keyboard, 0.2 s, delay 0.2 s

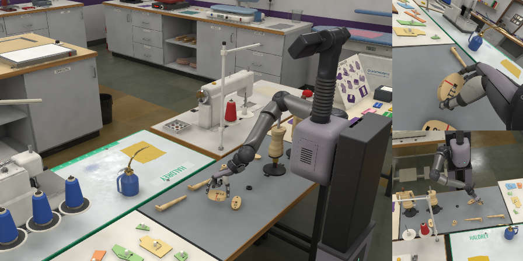R 89 968 1424, -12 92 -38, -96 -1 28, 51, tips 12 -4 104, 13 82 105, 5 38 53, -9 36 48. Base. Camera 1795, 0 43 90, 100 0 0

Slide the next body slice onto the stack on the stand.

> d26 r29 w28 k1 q6 x15 ring 0 1 -1
